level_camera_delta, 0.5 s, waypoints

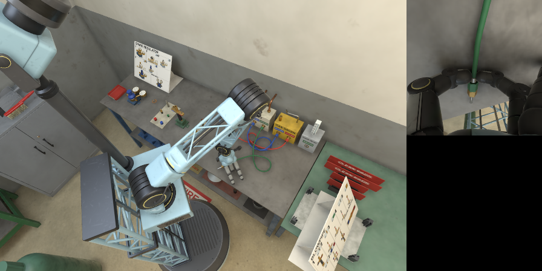R -42 1343 623, 1 100 1, 42 0 -91, 5, tips 0 -16 156, 30 123 159, 0 12 158, -30 123 158. Base. Camera 1344, -13 84 53, 99 15 0

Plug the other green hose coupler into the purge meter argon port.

R500502500500500500495t500520489i500486512m500470480r500485511 B500500500
